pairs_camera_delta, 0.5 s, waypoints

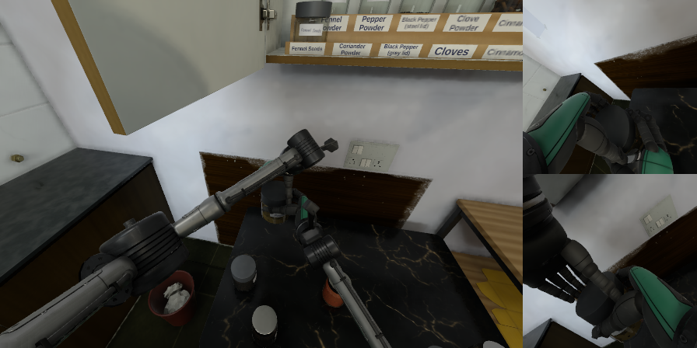R 50 78 616, -74 -15 65, 64 -46 62, 85, tips 15 -7 124, 22 92 125, 4 94 126, -13 94 122, -27 88 109. L 50 49 598, 0 81 59, 51 51 -69, 91, tips 14 9 124, 20 -96 125, 3 -98 125, -13 -93 122, -28 -90 109. Base. Head 0 36. Camera 1470, 0 -81 -59

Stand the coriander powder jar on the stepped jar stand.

R: position x=+0 y=-1 z=-1 rotation rx=-0.1 ry=+0.2 rz=-0.1 grip=-15 thumb thumb_x=-1 thumb_y=+46 thumb_z=+0 index index_x=-2 index_y=-26 index_z=-2 middle middle_x=+0 middle_y=-19 middle_z=-2 ring ring_x=+1 ring_y=-7 ring_z=+0 little little_x=+0 little_y=-3 little_z=+1 | L: position x=+0 y=-1 z=-1 rotation rx=+0.0 ry=+0.1 rz=-0.1 grip=+5 thumb thumb_x=+0 thumb_y=+21 thumb_z=-12 index index_x=+1 index_y=-17 index_z=-5 middle middle_x=+1 middle_y=-16 middle_z=-4 ring ring_x=+0 ring_y=-20 ring_z=-4 little little_x=-1 little_y=-20 little_z=-11 | base forward=-1 left=+0 turn_left=+0.0
